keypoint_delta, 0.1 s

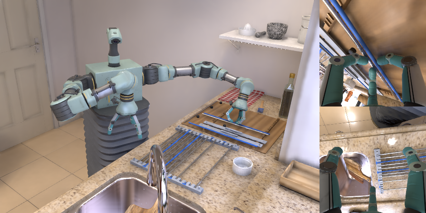R -131 689 1230, 0 100 1, 95 0 30, 142, tips 0 -82 147, 71 41 147, -71 41 147. L 469 855 1628, -28 88 -38, 53 47 71, 22, tips 0 19 132, 17 -9 133, -16 -10 133. Base. Camera 1128, 1 42 91, 100 -2 0

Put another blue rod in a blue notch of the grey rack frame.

R500500500i500500500 L500501500497498496502502502t500497500i498501500m502502500 B500500500
